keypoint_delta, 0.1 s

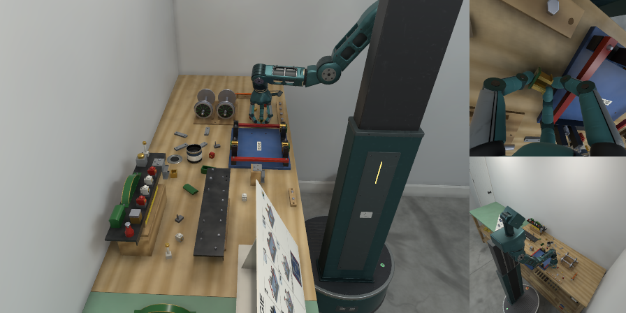R 123 828 1426, 3 99 -17, -14 -16 -98, 23, tips 0 -35 153, 13 8 150, -9 5 151. Base. Camera 854, 1 58 82, 100 -1 0

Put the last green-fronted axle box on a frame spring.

R500490502498497485502503515t500510497i500499499m504495497 B500500500
